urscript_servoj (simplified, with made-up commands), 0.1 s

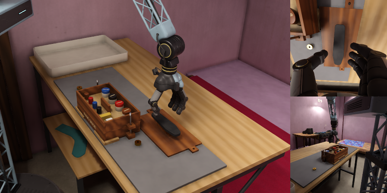R joints -35 73 -32 87 56 38 -68, 750 166 128, -2 0 -100, 73 68 -1, 67, tips 0 -46 176, 30 44 178, 0 44 178, -30 44 178. Torso joints 789. Camera 889 -1025 891, -16 85 -51, 98 20 2
servoj([-0.6146, 1.2760, -0.5556, 1.5235, 0.9781, 0.6607, -1.1843])
rq_move(143)
set_thumb([0.000, -0.046, 0.176])
set_index([0.030, 0.044, 0.178])
set_middle([0.000, 0.044, 0.178])
set_ring([-0.030, 0.044, 0.178])
set_torso([0.789])

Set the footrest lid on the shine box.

servoj([-0.6058, 1.2889, -0.5396, 1.5171, 0.9844, 0.6374, -1.1991])
